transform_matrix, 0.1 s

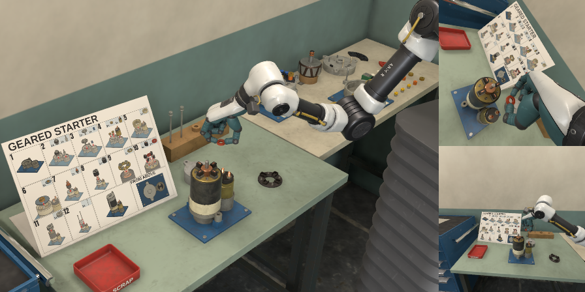R 491 -374 223, -1 -1 -100, 77 -63 0, 9, tips 17 27 107, 19 58 109, 6 43 68, -10 42 60, -22 40 55. Base. Camera 1197 760 1107, -44 -71 -56, -86 50 5
matrix: 0.634 0.773 -0.006 0.491 0.773 -0.634 -0.007 -0.374 -0.009 0.000 -1.000 0.223; gripper: 0.009; thumb: 0.017 0.027 0.107; index: 0.019 0.058 0.109; middle: 0.006 0.043 0.068; ring: -0.010 0.042 0.060; little: -0.022 0.040 0.055
base: 0.000 0.000 0.000

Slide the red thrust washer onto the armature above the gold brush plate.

matrix: 0.512 0.859 -0.001 0.518 0.859 -0.512 -0.004 -0.364 -0.004 0.001 -1.000 0.222; gripper: 0.006; thumb: 0.017 0.027 0.106; index: 0.018 0.055 0.107; ring: -0.010 0.041 0.061; little: -0.021 0.040 0.055
